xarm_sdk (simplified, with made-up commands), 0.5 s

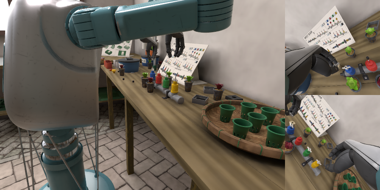R 488 -176 992, 0 0 -100, 100 0 0, 26, tips 15 26 125, 23 67 125, 7 67 125. L 581 97 938, 0 0 -100, -99 -13 0, 5, tips 16 -35 124, 24 -55 125, 6 -54 125. Base. Camera -82 -720 1078, 56 76 -34, 81 -59 1
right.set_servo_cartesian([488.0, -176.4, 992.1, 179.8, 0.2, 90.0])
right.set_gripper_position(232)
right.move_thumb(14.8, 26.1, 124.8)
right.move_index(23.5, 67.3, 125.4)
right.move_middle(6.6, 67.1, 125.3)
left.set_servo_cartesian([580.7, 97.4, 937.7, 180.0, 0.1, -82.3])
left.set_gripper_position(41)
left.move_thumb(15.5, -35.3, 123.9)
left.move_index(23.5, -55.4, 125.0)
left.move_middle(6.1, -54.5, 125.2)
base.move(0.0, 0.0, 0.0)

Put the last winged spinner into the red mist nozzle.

right.set_servo_cartesian([488.3, -176.5, 991.8, 179.8, 0.1, 90.0])
right.move_thumb(14.6, 26.2, 124.8)
right.move_index(23.5, 67.4, 125.4)
right.move_middle(6.5, 67.2, 125.3)
left.set_servo_cartesian([560.6, -2.3, 923.7, 179.9, 0.2, -84.6])
left.set_gripper_position(0)
left.move_thumb(16.3, -41.9, 121.6)
left.move_index(22.8, -52.5, 123.8)
left.move_middle(5.8, -51.0, 123.8)
